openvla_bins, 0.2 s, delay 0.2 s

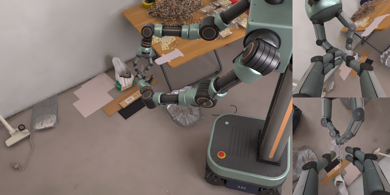R -28 -155 1727, -17 85 49, -96 -5 -26, 23, tips 0 -22 146, 12 18 147, -12 18 146. L -27 -122 1700, -20 -57 80, 79 39 48, 0, tips 0 9 146, 12 -3 144, -12 -3 143. Camera 1853, -10 -66 -75

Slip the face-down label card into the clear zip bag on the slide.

128 128 128 128 128 128 13 128 128 128 128 128 128 128 128 128 128 128 128 128 128 128 0 128 128 128 128 128 128 128 128 128
